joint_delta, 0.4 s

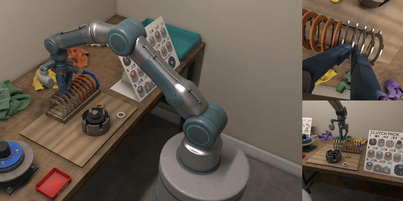R joints -14 49 69 0 61 -2, 693 172 130, -1 0 -100, -27 96 1, 6. Torso joints 167. Base. Camera -407 745 1108, 52 -55 -65, -69 -72 5

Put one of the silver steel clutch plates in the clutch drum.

R500510509500479499502
